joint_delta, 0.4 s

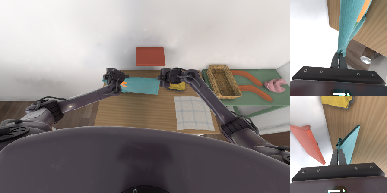R joints 30 27 -42 92 -45 -43 -7, 582 -42 268, 51 36 -78, -81 -8 -57, 4. L joints 33 41 -68 94 55 -93 108, 549 323 269, 41 62 -67, -82 -8 -57, 4. Torso joints 941. Base. Camera 121 7 853, 46 5 -88, 10 -99 0

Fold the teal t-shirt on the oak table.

R446535472542571506473498 L488521436519529507543497 B500500500
